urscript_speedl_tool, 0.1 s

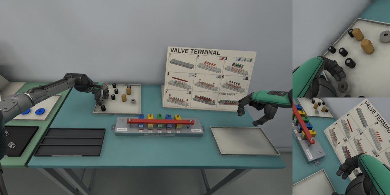R 381 373 316, 0 100 0, -51 0 86, 36, tips 15 21 124, 23 72 126, 6 72 125, -10 40 66, -21 39 60. L -206 514 522, 0 100 -1, -26 -1 -97, 38, tips 15 -21 124, 24 -73 125, 7 -73 125, -10 -40 66, -21 -39 59. Base. Camera 535, 3 68 73, 100 -4 0

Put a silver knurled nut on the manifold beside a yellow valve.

speedl(in_tool([0.000, 0.000, 0.000, 0.00, 0.00, 0.00]), a=5) # right
rq_move(160) # right
set_thumb([0.000, 0.000, 0.000]) # right
set_index([0.000, 0.000, 0.000]) # right
set_middle([0.000, 0.000, 0.000]) # right
set_ring([0.000, 0.000, 0.000]) # right
set_little([0.000, 0.000, 0.000]) # right
speedl(in_tool([0.000, 0.000, 0.000, 0.00, 0.00, 0.00]), a=5) # left
rq_move(155) # left
set_thumb([0.000, 0.000, 0.000]) # left
set_index([0.000, 0.015, 0.000]) # left
set_middle([0.000, 0.000, 0.000]) # left
set_ring([0.000, 0.000, 0.000]) # left
set_little([0.000, 0.000, 0.000]) # left
set_base([0.000, 0.000, 0.00])
